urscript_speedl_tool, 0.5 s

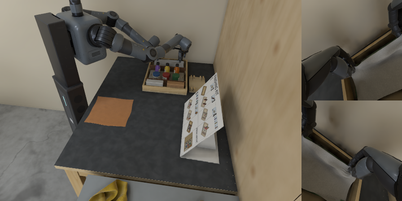R 252 794 1471, -3 100 0, 12 1 99, 0, tips 18 44 121, 24 57 124, 6 54 123, -14 43 56. L 68 792 1496, 3 100 0, -13 0 -99, 0, tips 17 -43 121, 24 -57 124, 6 -55 123, -14 -43 57. Base. Camera 1679, 1 64 77, 100 -1 0

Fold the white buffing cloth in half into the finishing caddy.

speedl(in_tool([0.000, -0.044, -0.036, 0.00, 0.00, 0.02]), a=5) # right
rq_move(255) # right
set_thumb([0.000, 0.000, 0.000]) # right
set_index([0.000, 0.000, 0.000]) # right
set_middle([0.000, 0.000, 0.000]) # right
set_ring([0.000, 0.000, 0.000]) # right
speedl(in_tool([-0.001, 0.039, -0.037, -0.01, 0.01, 0.04]), a=5) # left
rq_move(255) # left
set_thumb([0.000, 0.000, 0.000]) # left
set_index([0.000, 0.000, 0.000]) # left
set_middle([0.000, 0.000, 0.000]) # left
set_ring([0.000, 0.000, 0.000]) # left
set_base([0.000, 0.000, 0.000])
